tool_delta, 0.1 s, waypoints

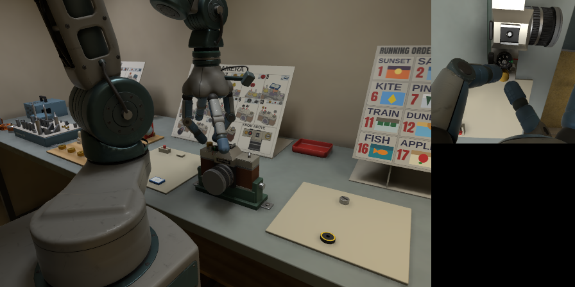R -20 208 610, 0 100 0, -97 0 -25, 11, tips 0 -15 158, 124 0 138, 0 15 158, -124 0 139. Base. Camera 350, -1 35 94, 100 3 0

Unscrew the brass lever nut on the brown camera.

R500500499500500561499t500500500i499500501m500500500r499500500 B500500500
